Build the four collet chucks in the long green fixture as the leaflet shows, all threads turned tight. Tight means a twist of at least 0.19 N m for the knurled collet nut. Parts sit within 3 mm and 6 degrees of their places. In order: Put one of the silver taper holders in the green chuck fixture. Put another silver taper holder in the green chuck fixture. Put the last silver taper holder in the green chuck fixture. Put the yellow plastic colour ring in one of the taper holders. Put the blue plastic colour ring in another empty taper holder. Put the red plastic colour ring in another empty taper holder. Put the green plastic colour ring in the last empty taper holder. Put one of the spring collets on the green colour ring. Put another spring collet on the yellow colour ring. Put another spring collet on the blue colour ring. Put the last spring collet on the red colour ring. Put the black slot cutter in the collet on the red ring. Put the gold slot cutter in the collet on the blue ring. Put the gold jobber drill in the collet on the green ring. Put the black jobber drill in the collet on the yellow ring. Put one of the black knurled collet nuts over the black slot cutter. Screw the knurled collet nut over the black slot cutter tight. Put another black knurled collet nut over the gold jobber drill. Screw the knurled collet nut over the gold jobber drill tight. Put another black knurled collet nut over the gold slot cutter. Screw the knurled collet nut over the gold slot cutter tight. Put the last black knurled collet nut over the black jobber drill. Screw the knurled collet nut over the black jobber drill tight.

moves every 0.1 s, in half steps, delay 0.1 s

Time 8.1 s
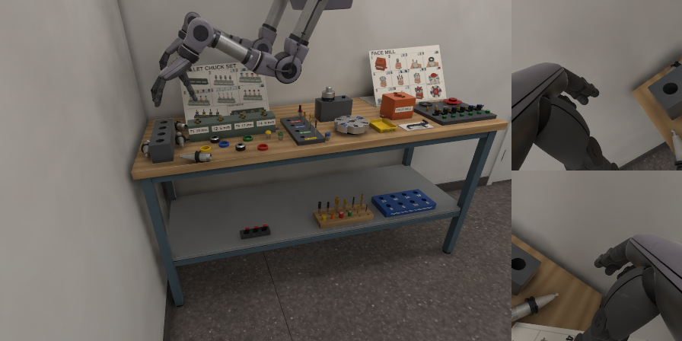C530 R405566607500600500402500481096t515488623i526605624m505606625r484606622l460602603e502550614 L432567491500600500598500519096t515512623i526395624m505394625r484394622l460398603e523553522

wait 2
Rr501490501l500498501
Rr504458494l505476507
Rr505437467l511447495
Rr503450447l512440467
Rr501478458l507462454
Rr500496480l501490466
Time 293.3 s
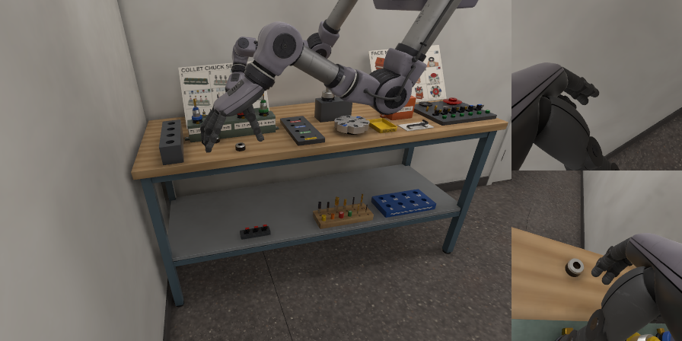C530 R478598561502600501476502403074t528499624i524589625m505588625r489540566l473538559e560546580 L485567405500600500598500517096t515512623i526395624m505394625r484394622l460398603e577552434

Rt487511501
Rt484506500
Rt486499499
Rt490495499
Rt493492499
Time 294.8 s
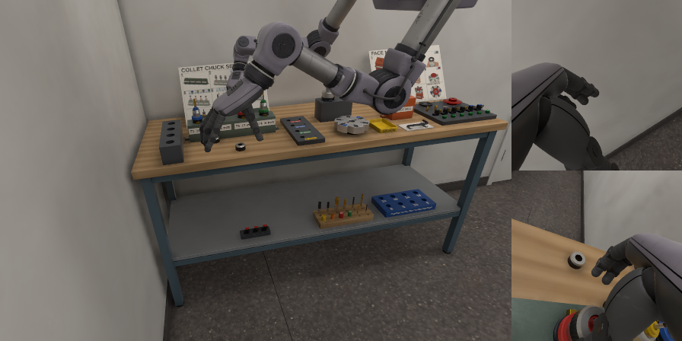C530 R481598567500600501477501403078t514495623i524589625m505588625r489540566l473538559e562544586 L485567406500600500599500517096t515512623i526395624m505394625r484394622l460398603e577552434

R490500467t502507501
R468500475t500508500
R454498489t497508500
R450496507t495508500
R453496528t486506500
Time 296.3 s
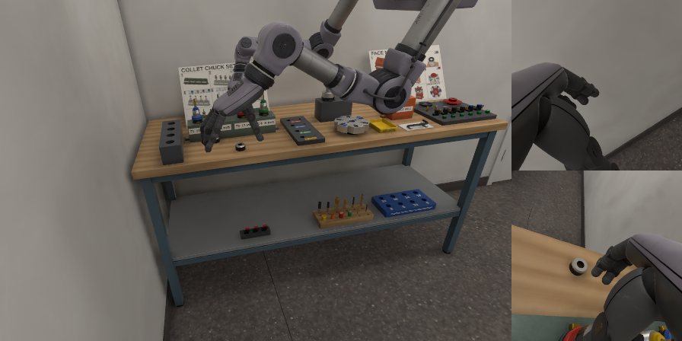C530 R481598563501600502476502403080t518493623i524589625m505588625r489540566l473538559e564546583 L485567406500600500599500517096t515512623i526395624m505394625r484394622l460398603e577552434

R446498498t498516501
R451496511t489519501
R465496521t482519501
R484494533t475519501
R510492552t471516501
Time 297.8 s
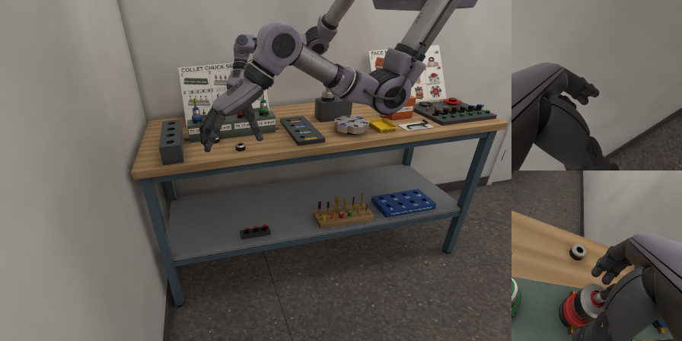C530 R480597576500600501477501403068t515506624i524589625m505588625r489540566l473538559e561541590 L485567405500600500598500517096t515512623i526395624m505394625r484394622l460398603e577552434

hold
hold
Rt500502500i500499500m500499500
Rt500506500i500496500m500496500
Rt500509500i499492500m500492500
Rt500511500i499490500m500490500
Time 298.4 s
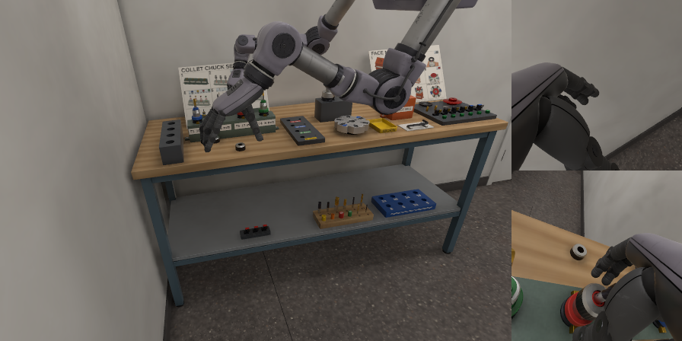C530 R480598576500600501477501403062t515509624i524586625m505586625r489540566l473538559e561541590 L485567405500600500598500517096t515512623i526395624m505394625r484394622l460398603e577552434

R500500500500502500500t500511500i499489500m500489500
Rt500510500i499489500m500489500
Rt500509500i499489500m500489500
Rt500509500i500496500m500501499
Rt501504499i500498499m500497498r500500499
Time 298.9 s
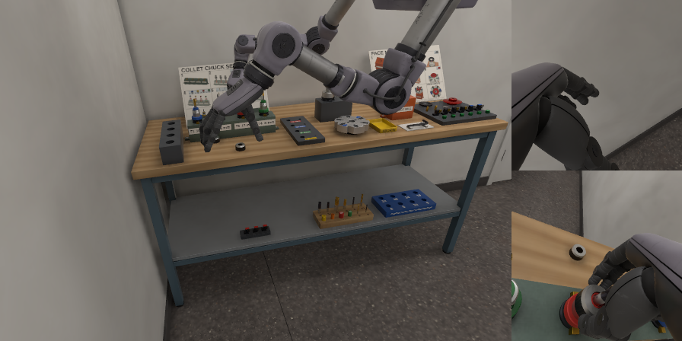C530 R480598575500600500476501403036t515522625i523572626m505574626r489540566l473538559e562541590 L485567405500600500598500517096t515512623i526395624m505394625r484394622l460398603e577552434

R501500504500506500500t501512497i500495498m500493497r500500497l500500497
R500500500500528500500t501510497i499493498m500491498
R500500500500554500500r500500497
R501500502501564502500t501513497i499492499m500491498r500500497l500500498
R501500502501568502500t502515496m500490497l500500498
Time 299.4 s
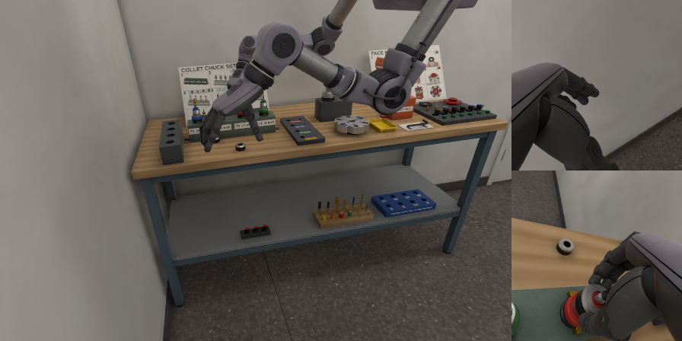C530 R480598575500600501446501416035t515523624i523572625m505574625r489540562l473538556e571542594 L485567405500600500598500517096t515512623i526395624m505394625r484394622l460398603e577552434

R500500500500570500500t502516496i499491498r500500497l500500498
R500500500500570500500l500501498
R500500500501570502500r500501497l500501498
R501500502501570502500
R501500502503570501500r500501498l500501498
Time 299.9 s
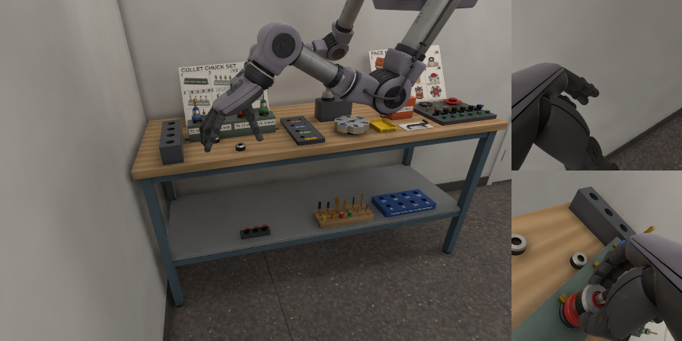C530 R480598575500600500408500460035t515524624i523572625m505574625r488541558l473539553e581547591 L485567405500600500598500517096t515512623i526395624m505394625r484394622l460398603e577552434

R498500501503570501500
R499500503502568499500
R501498502502568499500r500502499l500501499
R501498504503568501500
R501500504503570501500
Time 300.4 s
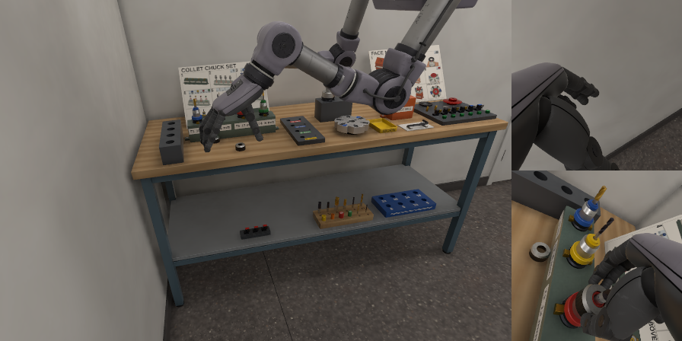C530 R479597575500600500405500530035t512524624i523572625m505575625r488543556l472540551e584556571 L484567405500600500598500517096t515512623i526395624m505394625r484394622l460398603e577552434

R501500502500498500500
Rt507515496m500489497
hold
hold
Rt502516496m500492498
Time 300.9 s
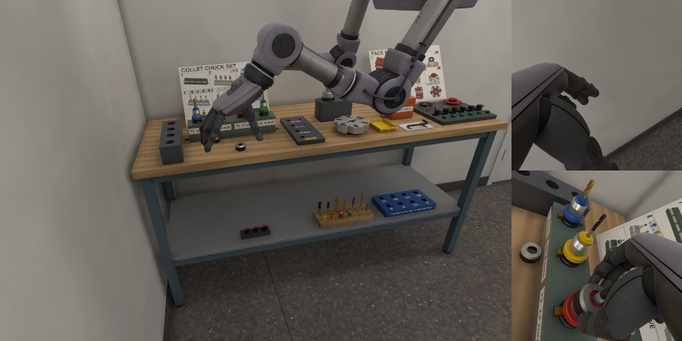C530 R479598575500600500404500530035t516523624i523573625m505573625r488543556l472540551e584556571 L484567405500600500598500517096t515512623i526395624m505394625r484394622l460398603e577552434

hold
Rt501515496i499491498m500493498
Rt501507499i500496499m500497499
Rt501500500i500501500m500499500
Rt500499500m500501500
Rt500499500
Rt500499500i500501500m500501500
Rt500498500i500502500m500502500
R500488500t500494500i501506500m500506500r500499502l500499501
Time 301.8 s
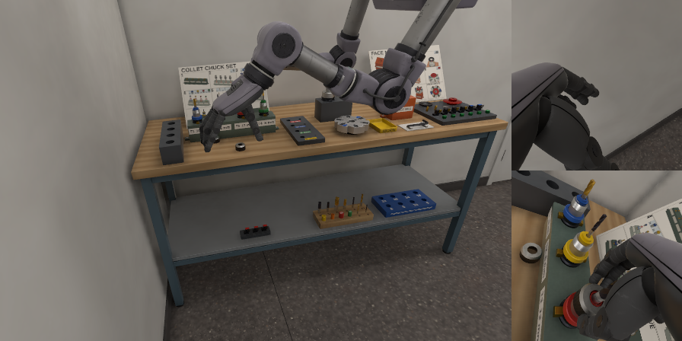C530 R479597575500600500404500530040t516521624i523576625m505576625r488543556l472540551e584556571 L485567405500600500598500517096t515512623i526395624m505394625r484394622l460398603e577552434

R500472500t500490500i501509500m500509500r500499505l500499504
R500458500t499491500m500507500r500499505l500499504
R500448500t499494500r500499505l500499505
R500442500i500501500r500499505l500499504
R500442500r500499504l500499504
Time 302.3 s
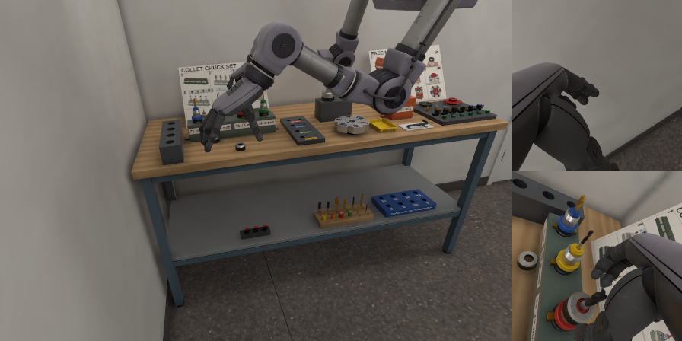C530 R479587575500600500404500530059t515510624i524584625m505584625r488541562l473539556e583555574 L485567405500600500598500517096t515512623i526395624m505394625r484394622l460398603e577552434

R500458500r500499503l500499503
hold
R500498500
hold
hold
hold
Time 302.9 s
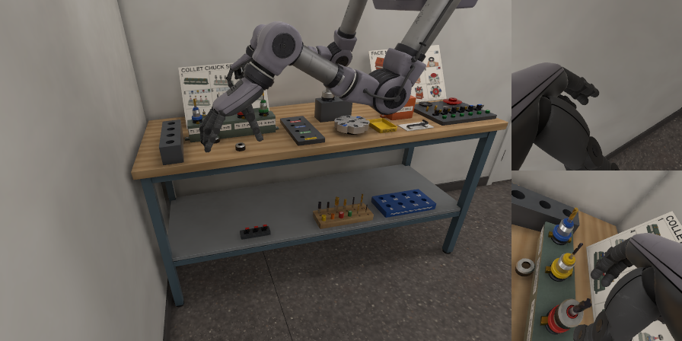C530 R479580575500600500404500530060t515510624i524584625m505584625r489540566l473538560e581554576 L485567405500600500598500517096t515512623i526395624m505394625r484394622l460398603e577552434

hold
R497500499
hold
hold
hold
R512486517498494501500t500499500i500501500m500501500
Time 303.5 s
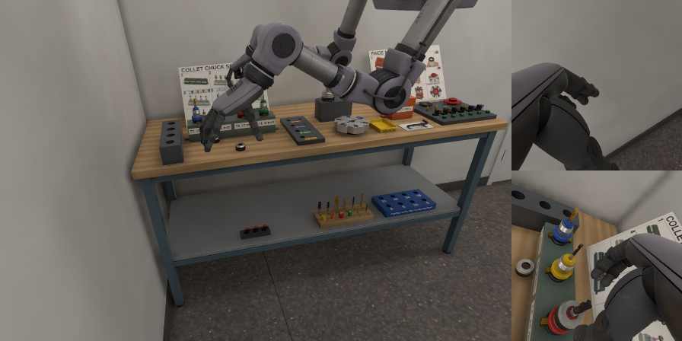C530 R479580575500600500404500530060t515510624i524584625m505584625r489540566l473538560e581554576 L485567405500600500598500517096t515512623i526395624m505394625r484394622l460398603e577552434

R525474536496488499500
R541480560494484500500
R548496570492480501500
R549530565489476500500
R543574555487474500500
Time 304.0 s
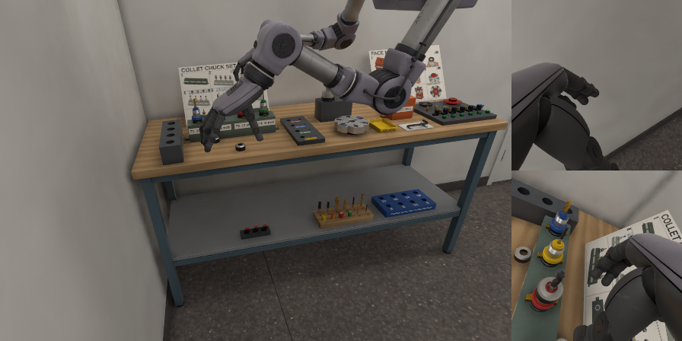C530 R488578587500600496401501516061t515509624i524585625m505585625r489540566l473538560e590538604 L485567406500600500599500517096t515512623i526395624m505394625r484394622l460398603e577552434

R532608542485472501500
R520620527485472501500
R510612516488476502500
R505596509490480501500
R502572506494484500500
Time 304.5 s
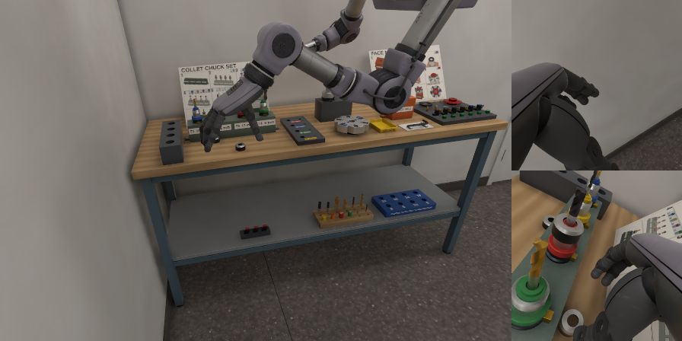C530 R495607595502599483400501491062t515509624i524585625m505585625r489540566l473538560e596533609 L485567405500600500598500517096t515512623i526395624m505394625r484394622l460398603e577552434

R499552503496488501500
R501540502498490501500
R501536502497492499500
R500526500
R500510500500498500500
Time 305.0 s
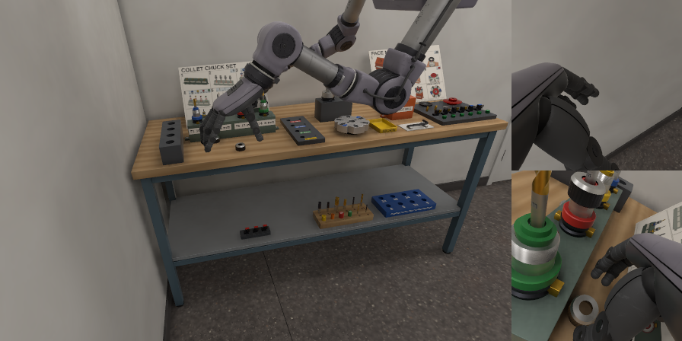C530 R495620596504598480402500481062t515509624i524585625m505585625r489540566l473538560e591540602 L485567405500600500598500517096t515512623i526395624m505394625r484394622l460398603e577552434

hold
hold
R500502500t500501500i500499500
R497514499t500505500i500495500m500496500
R496524499498502501500t500506500i499494500m500495500
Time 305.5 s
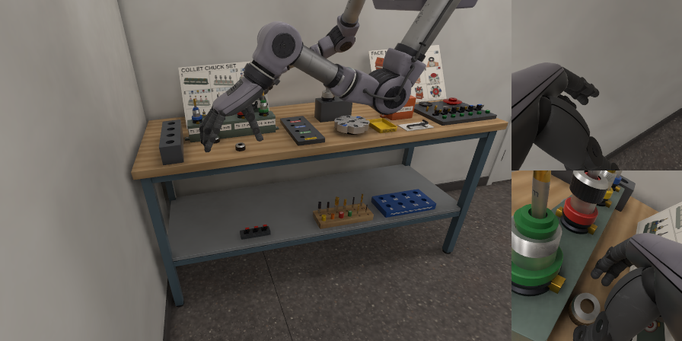C530 R495621596504598480402500480061t515509624i524585625m505585625r489540566l473538560e590541601 L485567405500600500598500517096t515512623i526395624m505394625r484394622l460398603e577552434

R497526499t500505500i499495500m500495500
R500520500t500504500i500495500m500495500
R500518500t500504500i500495500m500495500
R500516500i500495500m500495500
R498510501t500504500i500496500m500495500
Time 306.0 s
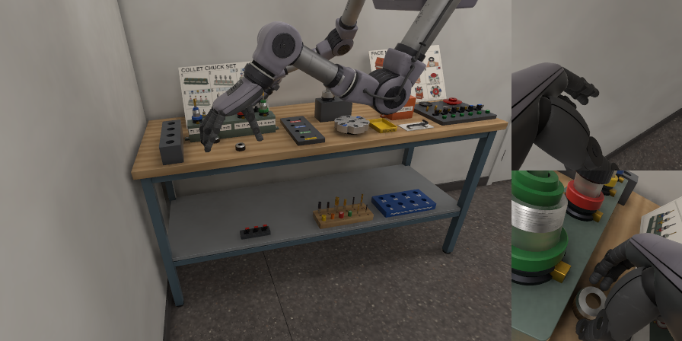C530 R495628596504598479402500481044t515517624i523575625m505576625r489540566l473538560e587544597 L485567405500600500598500517096t515512623i526395624m505394625r484394622l460398603e577552434

Ri500496500m500495500
Rt500504500i500496500m500495500
Rt500499500i500496500m500495500
Rt500503500i500499500m500499500
Rt501512498i500496499m500496498r500500498l500500498
Rt502520496i500493498m500494497r500500497
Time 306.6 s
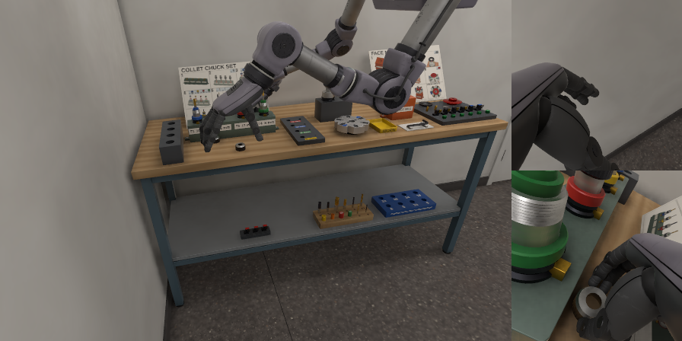C530 R494628596504598479402500481038t515518624i523571625m505571626r489540566l473538560e586544597 L485567405500600500598500517096t515512623i526395624m505394625r484394622l460398603e577552434

Rt502520495i499492498m500492497l500500497
Rt501520495i499490498m500490497r500500497
Rt501519496r500500497l500500498
R500494500500498500500l500500498
R500466500500494500500r500500497l500500498
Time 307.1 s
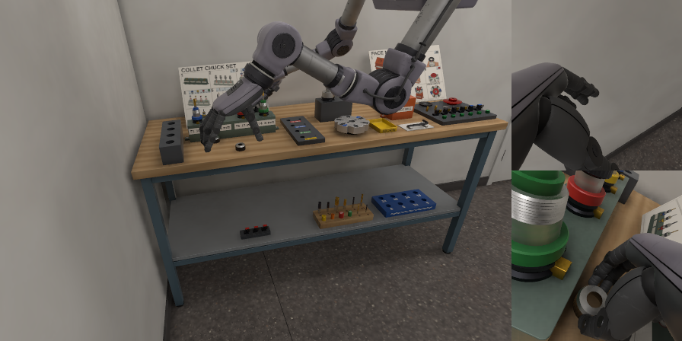C530 R494628596504598479402500481035t515521624i523571625m505571625r489540561l473538556e586544597 L485567405500600500598500517096t515512623i526395624m505394625r484394622l460398603e577552434

R499434503500490500500
R497408503500484500500r500501497l500501498
R496394499500478500500
R495382498500476500500
R493378498500476500500r500501499l500501498
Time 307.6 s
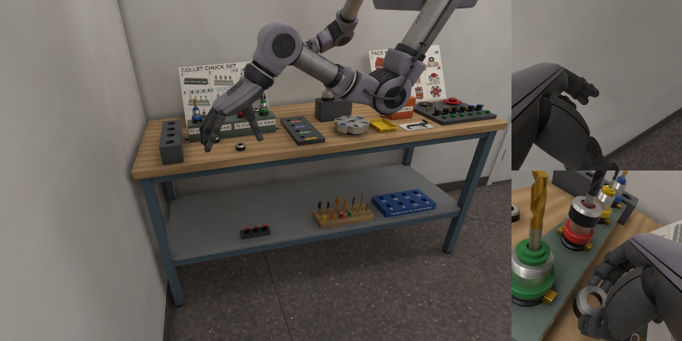C530 R494609596506598481405500469035t515521624i523571625m505571625r488541557l473538553e589533609 L485567405500600500598500517096t515512623i526395624m505394625r484394622l460398603e577552434

R489378498497474499500
R483378495497474499500
R475382494497474499500
R463398492499476498500
R445434488500480500500
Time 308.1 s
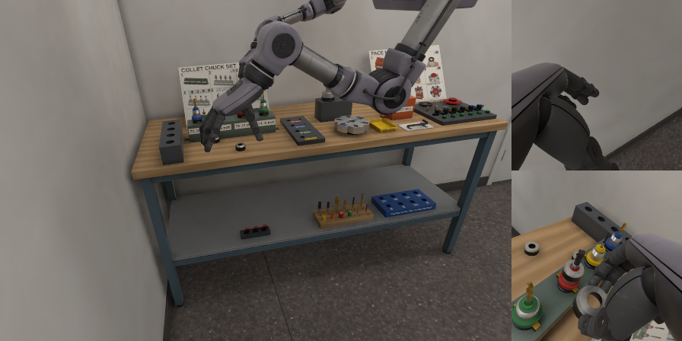C530 R491577595511598482415500448035t515521624i523571625m505571625r488542556l472539551e581502627 L485567406500600500598500517096t515512623i526395624m505394625r484394622l460398603e577552434

R435476485498484501500
R447508483497486499500
R462520488500490500500
R481514494500494500500
R495506498
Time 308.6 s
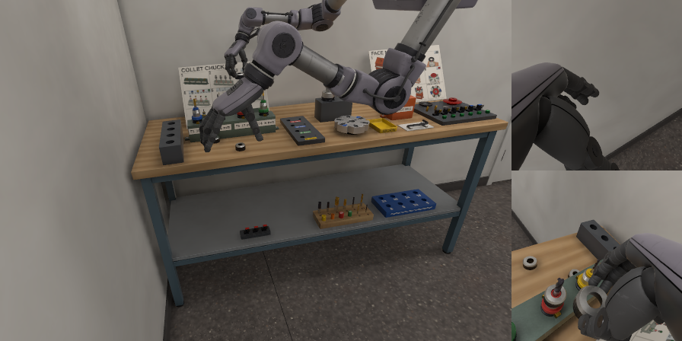C530 R477570592513598484423500436035t515521624i523571625m505571625r488542556l472539551e569522614 L484567405500600500598500517096t515512623i526395624m505394625r484394622l460398603e577552434

hold
hold
B499500500
B492504500
B479511500
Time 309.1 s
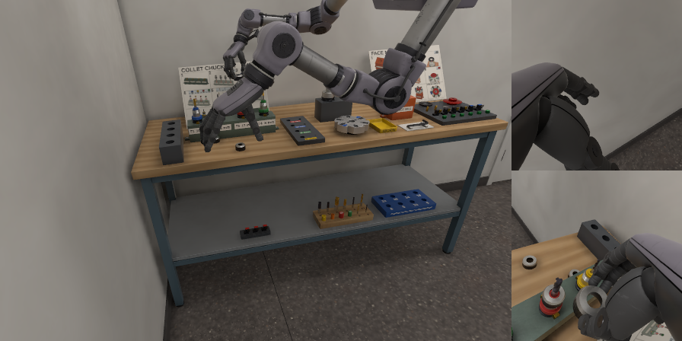C530 R477571591514598484424500435035t515521624i523571625m505571625r488542556l472539551e568523612 L485567405500600500598500517096t515512623i526395624m505394625r484394622l460398603e577552434

B466519500
B457523499
Rt503520495r500501499l500501499 B455524499
B460522499
B469517500
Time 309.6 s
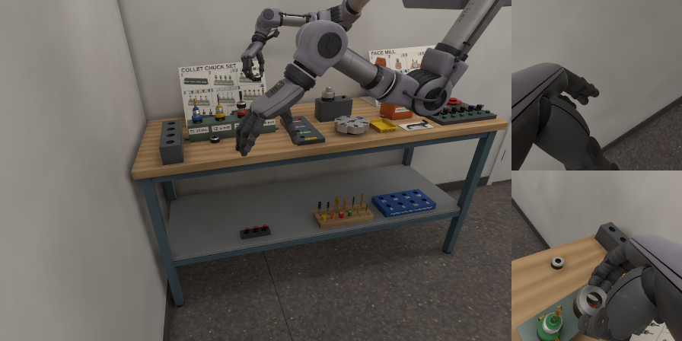C530 R501571584514598484424500435035t515521624i523571625m505571625r488543556l472540550e592523604 L509567398500600500599500517096t515512623i526395624m505394625r484394622l460398603e601552426

B483509500
hold
hold
hold
hold
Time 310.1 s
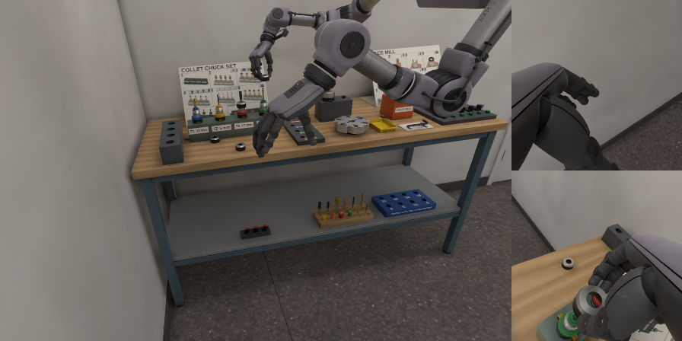C530 R505571582513598484424500435035t516521624i523571625m505571625r488543555l472540550e597523603 L513567396500600500599500517096t515512623i526395624m505394625r484394622l460398603e606552425

hold
hold
R493508492
R487516488500498500500
R490522489
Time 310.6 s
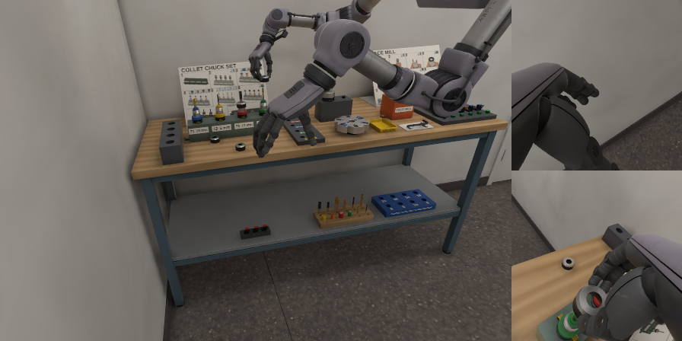C530 R505572581514598484424500435035t516521624i523571625m505571625r488543555l472540550e596524602 L513567396500600500599500517096t515512623i526395624m505394625r484394622l460398603e605552425

R496522495
R500514500t501519496
hold
hold
hold
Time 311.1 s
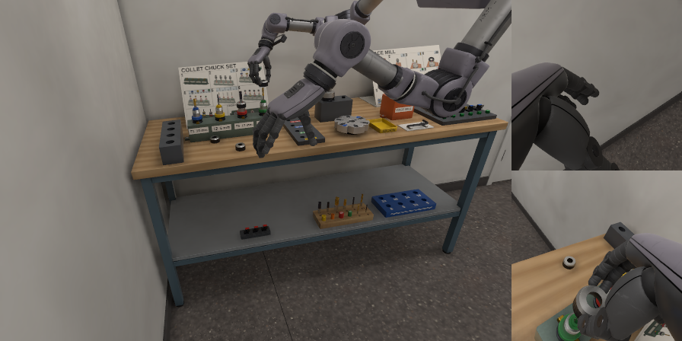C530 R504576580514598484424500434035t515521624i523571625m505571625r488543555l472540550e594528598 L513567396500600500599500517096t515512623i526395624m505394625r484394622l460398603e605552425

hold
R500500500
R498506501
R496514501
R497524499
R497534499
R500540500
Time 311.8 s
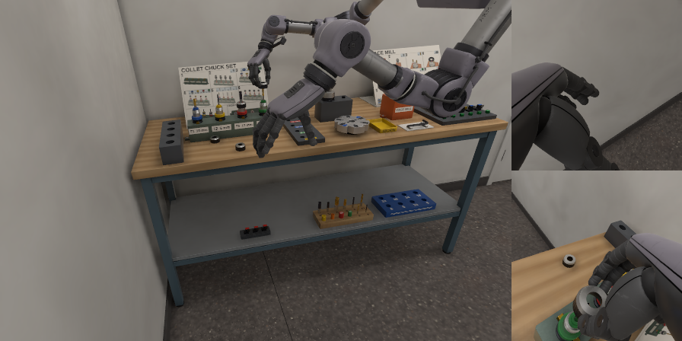C530 R503580580514598484425500434035t515521624i523571625m505571625r488543555l472540550e593530595 L513567396500600500599500517096t515512623i526395624m505394625r484394622l460398603e605552425

R500540500
R500538500
R500532500
R500524500
R498520501
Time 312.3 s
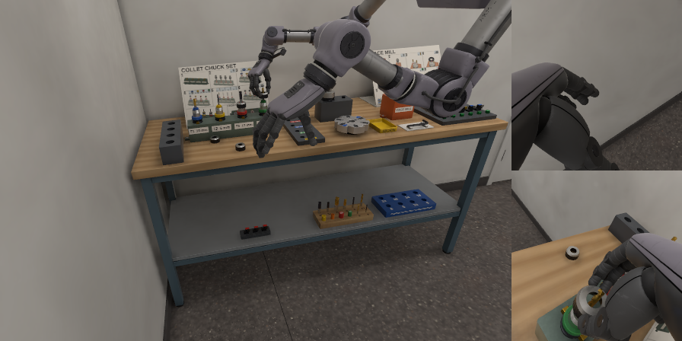C530 R503590580514598484425500434035t515521624i523571625m505571625r488543555l472540550e592534591 L513567396500600500599500517096t515512623i526395624m505394625r484394622l460398603e605552425

R498514501
hold
R501500502
hold
hold
R500502500
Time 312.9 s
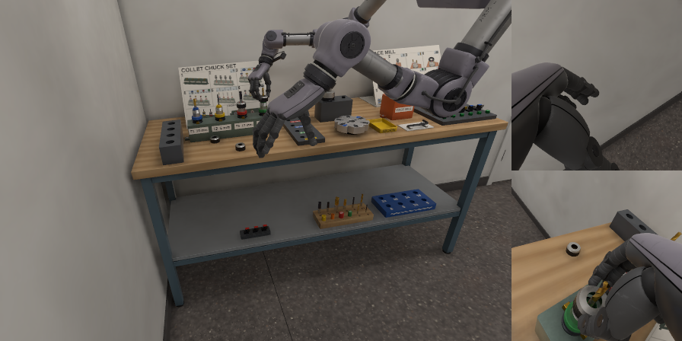C530 R503593580514598484424500434035t515521624i523571625m505571625r488543555l472540550e591535590 L513567396500600500599500517096t515512623i526395624m505394625r484394622l460398603e605552425

R500506500499500498500
R499510498
R499510498
R500510500
R500510500
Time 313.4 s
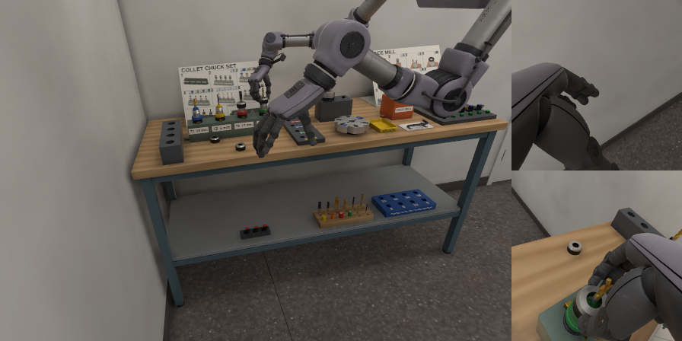C530 R503595580514598483424500434035t515521624i523571625m505571625r488543555l472540550e590535588 L513567396500600500599500517096t515512623i526395624m505394625r484394622l460398603e605552425

R500508500
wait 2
Rt500510498i500495499m500495499
Rt500499500i500499500m500499500
Ri500501500m500501500
hold
Rt500499500i500501500m500501500
R500502500503498501500i500501500m500501500
R504500499512500509500t500495500i500505500m500505500r500500501
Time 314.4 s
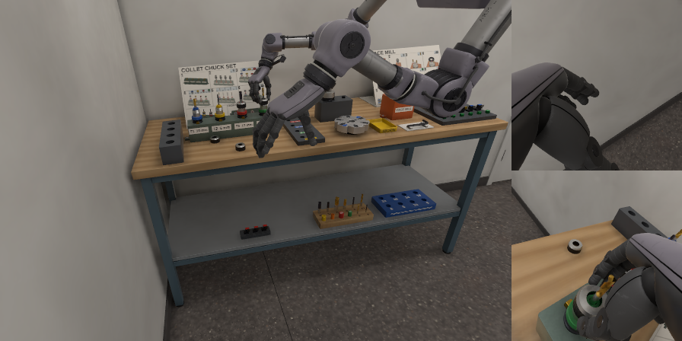C530 R503596580514598484425500434039t515519624i523573625m505573625r488543555l472540550e590536588 L513567396500600500599500517096t515512623i526395624m505394625r484394622l460398603e605552425

R508496497519500517500t500493500i501509500m500509500r500498505l500499504
R508498497522500520500r500499505l500499505
R504500499517500517500t500496500r500499505l500499505
R501502497510500509500i500501500r500499505l500499504
R500500500503500503500r500499505l500499504
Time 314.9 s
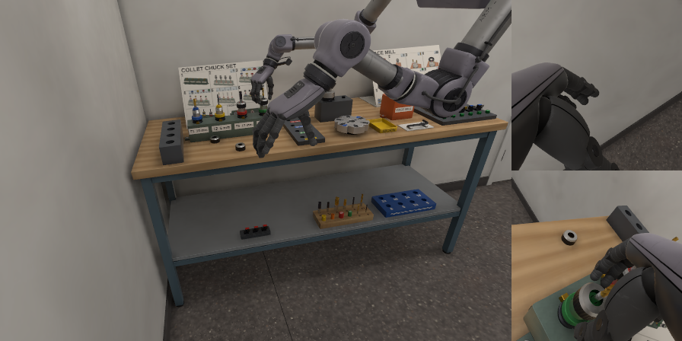C530 R504596580501600500425500434056t515511624i524582625m505582625r489541562l473539556e600538590 L513567396500600500599500517096t515512623i526395624m505394625r484394622l460398603e605552425

R499500498r500499504l500499503
hold
Rt500502500i500498500m500498500
Rt500506500i500495500m500495500
Rt500509500i499492500m500492500
Rt500511500i499490500m500490500
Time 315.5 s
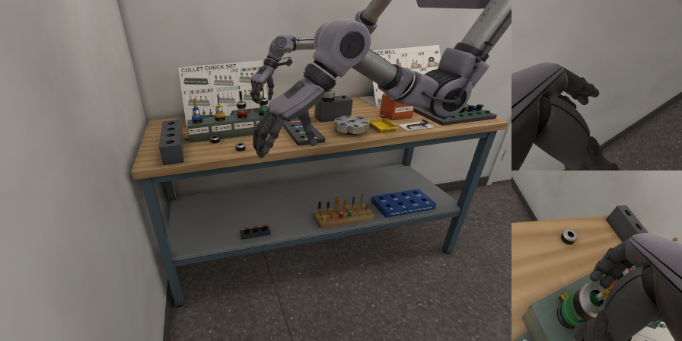C530 R504596580500600500425500434052t515513624i524580625m505580625r489540566l473538559e600538590 L513567396500600500599500517096t515512623i526395624m505394625r484394622l460398603e605552425

Rt500511500i499489500m500489500
Rt500510500i500501500m500501500
R503500503500508500500t500503499i500498499m500498499
R503502503500544500500t501510497i500494498m500495497r500500497l500500498
R500502500500584500500t502515495i499488497m500488496
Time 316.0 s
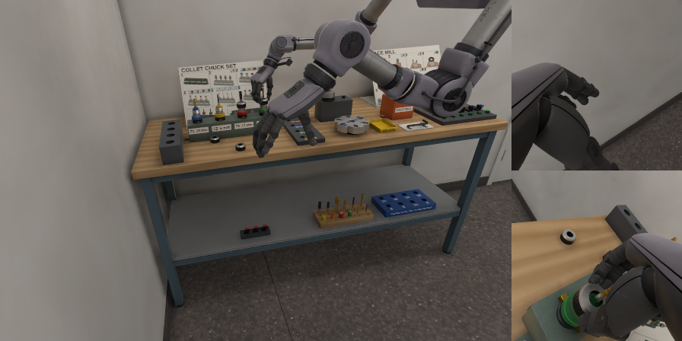C530 R504596580500600500423500436037t515523625i523575626m505575626r489540566l473538559e601538590 L513567396500600500599500517096t515512623i526395624m505394625r484394622l460398603e605552425

R501502497500602500500t502516496i499489498r500500497l500500497
R499500498500606500500t502517496i499488498m500489497r500500497
R500500500502610499500l500500498
R500500500502610499500r500500497l500500498
R500500500502610499500r500500497l500500498
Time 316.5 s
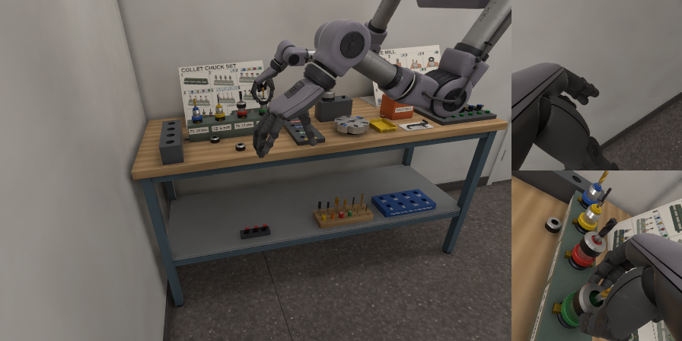C530 R504596580501600499402501522035t515523624i523573625m505573625r489540561l473538556e609550576 L513567396500600500599500517096t515512623i526395624m505394625r484394622l460398603e605552425

R500500500504606499500
R499500498504568499500t501518496r500501497l500501498
R501500497502524499500
R503498501
Rr500501499l500501498
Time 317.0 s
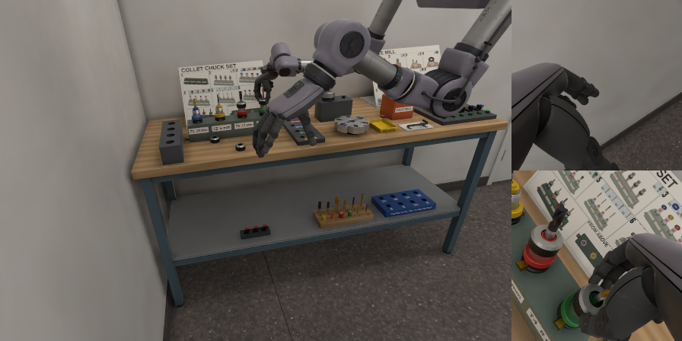C530 R503596580500600499441500581035t515523624i523572625m505573625r488541557l473539553e601555558 L513567396500600500599500517096t515512623i526395624m505394625r484394622l460398603e605552425

hold
Rt502515496i499492498m500492498l500501499
Rt501506499i500497499m500497499l500500501
R501500502500496500500t500499500i500501500m500501500r500499500l500499501
R501500502500460500500l500499501
R503500501500420500500m500501500
